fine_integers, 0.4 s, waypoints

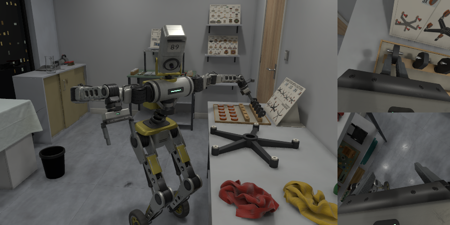R 317 -469 183, 38 0 -93, 0 -100 0, 110. L 50 861 77, 41 40 -82, 70 -71 0, 13. Base. Camera 1245 -947 634, -75 59 -31, 62 79 0
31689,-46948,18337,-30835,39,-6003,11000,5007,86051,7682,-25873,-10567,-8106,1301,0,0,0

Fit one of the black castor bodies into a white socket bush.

31690,-46972,18324,-30830,38,-6003,11000,7034,85884,13417,-25846,-10543,-8101,0,-8,-3,0
